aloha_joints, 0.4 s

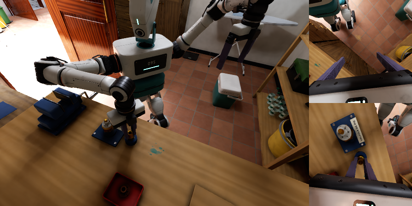R joints 129 47 -114 96 -64 93 -143, 456 -260 58, 0 0 -100, -13 99 0, 24. L joints 157 26 -137 66 -36 109 -156, 436 262 266, 0 0 -100, 0 100 0, 128. Torso joints 212. Base. Camera 784 -338 606, -59 35 -73, 47 88 4
[2.737, 0.451, -2.392, 1.150, -0.635, 1.900, -2.725, 1.00, 2.257, 0.818, -1.998, 1.677, -1.113, 1.626, -2.503, 0.19, 0.212, 0.000, 0.000, 0.000]

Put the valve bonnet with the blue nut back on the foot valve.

[2.738, 0.452, -2.392, 1.154, -0.635, 1.899, -2.724, 1.00, 2.364, 0.752, -1.946, 1.513, -1.024, 1.798, -2.561, 0.00, 0.212, 0.000, 0.000, 0.000]
